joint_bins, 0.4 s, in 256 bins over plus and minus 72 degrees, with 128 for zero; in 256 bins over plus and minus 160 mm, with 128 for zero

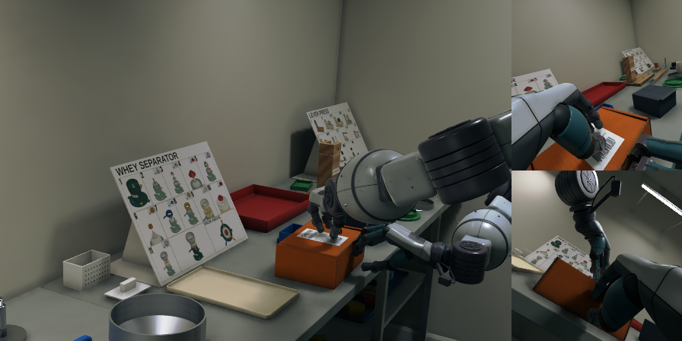R joints 40 20 -87 104 117 88 -86, 543 100 48, 81 -4 -59, 59 -3 81, 21, tips 22 37 153, 30 79 154, 6 78 154. L joints 76 57 -94 106 72 -8 18, 637 101 109, 6 -49 -87, -76 54 -36, 14, tips 23 -40 153, 30 -75 155, 6 -75 155. Torso joints 543. Base. Camera 165 1702 645, 38 -89 -23, -91 -40 5

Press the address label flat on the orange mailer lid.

128 128 128 128 128 128 128 48 128 128 128 128 128 128 129 128 128 119 131 137 133 116 125 136 48 127 128 128 128 128 128 128 128 128 128 128 128 128
